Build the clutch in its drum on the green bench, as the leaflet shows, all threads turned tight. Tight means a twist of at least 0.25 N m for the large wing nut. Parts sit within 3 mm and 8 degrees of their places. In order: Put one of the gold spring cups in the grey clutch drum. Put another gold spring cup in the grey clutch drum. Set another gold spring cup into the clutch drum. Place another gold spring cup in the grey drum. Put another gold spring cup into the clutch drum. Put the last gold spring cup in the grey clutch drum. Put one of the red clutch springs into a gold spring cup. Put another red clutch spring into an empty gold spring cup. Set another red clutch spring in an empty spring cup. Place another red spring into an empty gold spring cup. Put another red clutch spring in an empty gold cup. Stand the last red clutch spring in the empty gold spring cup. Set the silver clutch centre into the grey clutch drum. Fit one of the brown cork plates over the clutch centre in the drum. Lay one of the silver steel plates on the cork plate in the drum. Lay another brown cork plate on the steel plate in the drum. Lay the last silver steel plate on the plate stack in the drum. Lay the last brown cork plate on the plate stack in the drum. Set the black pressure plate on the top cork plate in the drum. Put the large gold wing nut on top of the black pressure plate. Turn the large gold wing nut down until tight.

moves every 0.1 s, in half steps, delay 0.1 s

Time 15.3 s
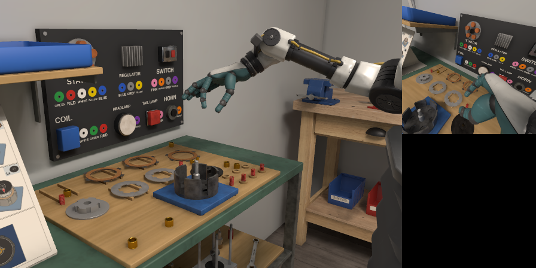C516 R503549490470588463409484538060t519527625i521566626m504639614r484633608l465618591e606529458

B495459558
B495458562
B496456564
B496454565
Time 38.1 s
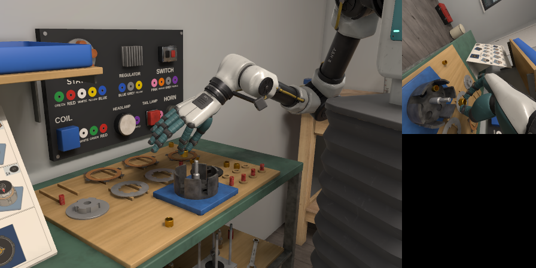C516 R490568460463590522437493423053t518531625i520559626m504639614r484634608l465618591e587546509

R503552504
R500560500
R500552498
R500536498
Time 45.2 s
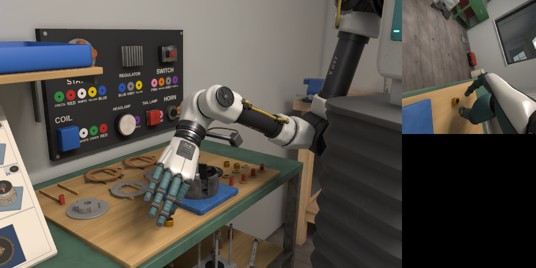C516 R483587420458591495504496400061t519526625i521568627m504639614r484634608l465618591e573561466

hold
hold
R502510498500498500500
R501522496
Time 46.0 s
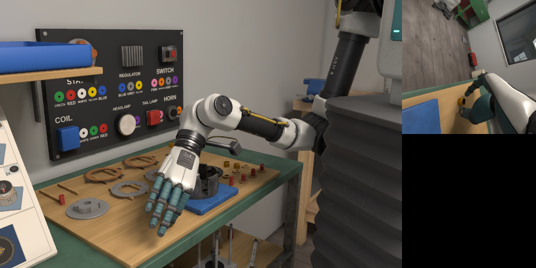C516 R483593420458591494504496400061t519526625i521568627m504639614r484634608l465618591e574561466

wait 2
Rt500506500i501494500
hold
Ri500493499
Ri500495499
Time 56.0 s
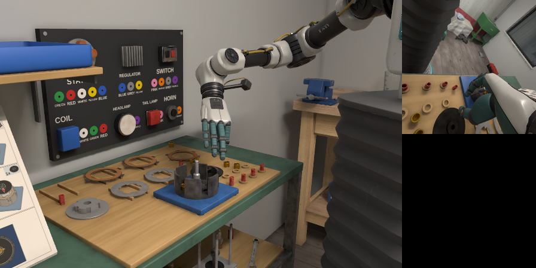C516 R513579487500600498515498401060t520527624i521566625m504639614r484634608l465618591e576515546

R529526546507510463500
R529526546505510465500
R527526545505512465500
R524522537504510471500
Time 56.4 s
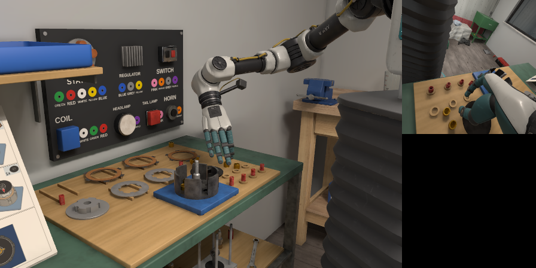C516 R520585498526596500506499400060t520527624i521566625m504639614r484634608l465618591e576520544

R518516526503506479500
R510506515502502490500
hold
hold
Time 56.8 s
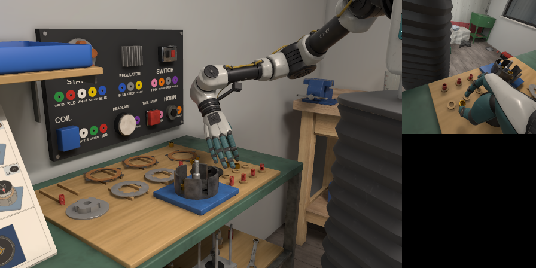C516 R524588503539592501502500400060t520527624i521566625m504639614r484634608l465618591e576522542

hold
R501510494502500500500
R501522492
R501526492
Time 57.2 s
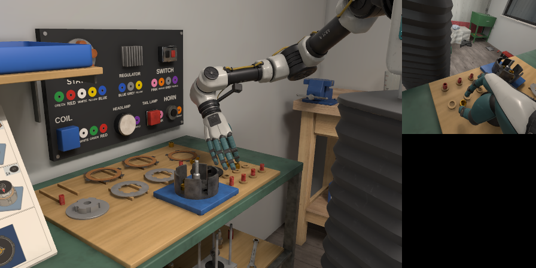C516 R524591503539592501502500400060t520527624i521566625m504639614r484634608l465618591e576525540

R499522496
R502512498
hold
hold
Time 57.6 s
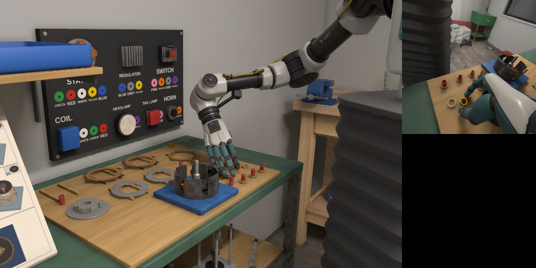C516 R524594502539592501502500400060t520527624i521566625m504639614r484634608l465618591e577528538

Rt500505500i501496500
hold
hold
hold
hold
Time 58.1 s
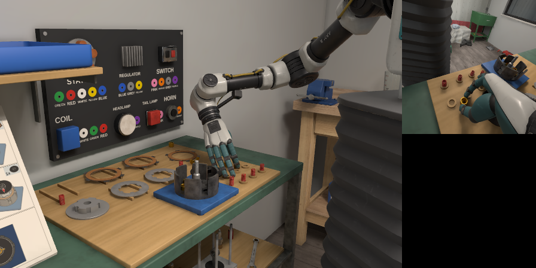C516 R524594502539592501502500400054t520531624i522563626m504639614r484634608l465618591e577528538

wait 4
Ri499496500
hold
Rt499501500
R500500500i499496500
Ri499496500
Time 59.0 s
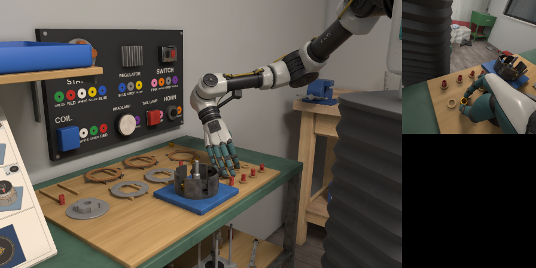C516 R524594502539592501502500400054t519531625i521562626m504639614r484634608l465618591e577528538

Rt499503501i499494499
Rt500504500i499492497
Rt500503500i499493498
Rt500503499i499494498
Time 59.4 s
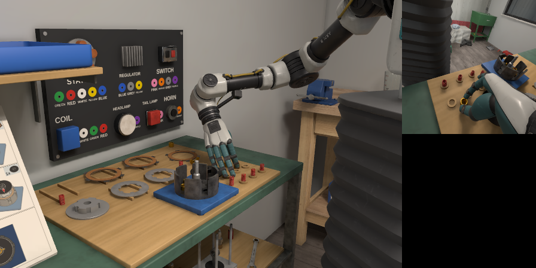C516 R524594502539592501502500400053t519531626i520559626m504639614r484634608l465618591e577529538

Rt501503499
Rt501503498i499493498
Rt501504498
R502496498t501505497
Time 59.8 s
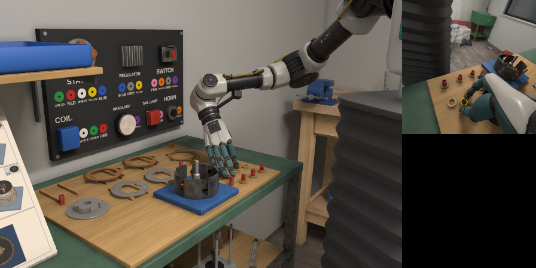C516 R524594502539592501502501400054t519529625i519558626m504639614r484634608l465618591e577529538

R502484498t501508498i500494498
R500468498
R500442498
R499424496500502500500
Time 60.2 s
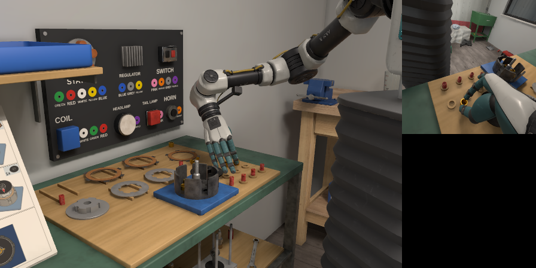C516 R524588502539592501502501400053t520530625i519558626m504639614r484634608l465618591e576522542

R499426492500504500500
R496438484500506498500
R490456471500510498500
R481470456500516500500
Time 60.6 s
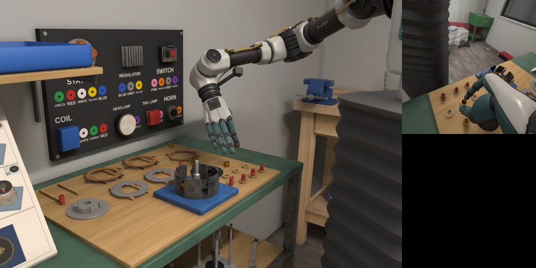C516 R523575499539592500498501400053t520530625i519558626m504639614r484634608l465618591e573509548

R470480438500526500500
R464484420500534500500
R460486409500536502500
R460488407500538502500
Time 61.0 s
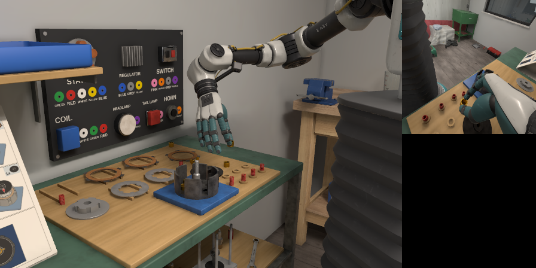C516 R516572483538592492476501403053t520530625i519558626m504639614r484634608l465618591e573519543

R458488409498538500500
R458486409498538500500
R460486411500536502500
R463488415500534502500
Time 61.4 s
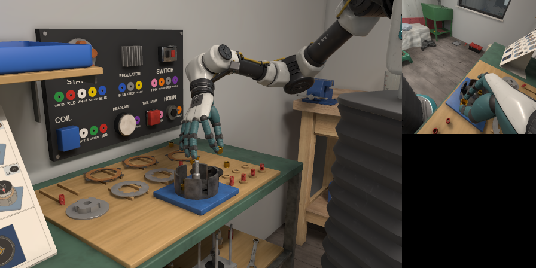C516 R507570464534592481450501413053t520530625i519558626m504639614r484634608l465618591e572537528

R472496431500528500500
R480508450500520500500
R487526470500512502500
R493540483500508502500
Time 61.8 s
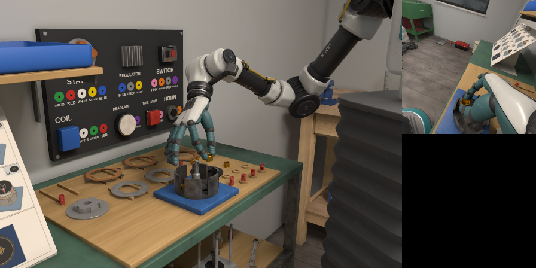C516 R502572452531592475437500423053t520530625i519558626m504639614r484634608l465618591e573548512

R499554492
R502560498
R502550498
R502530498
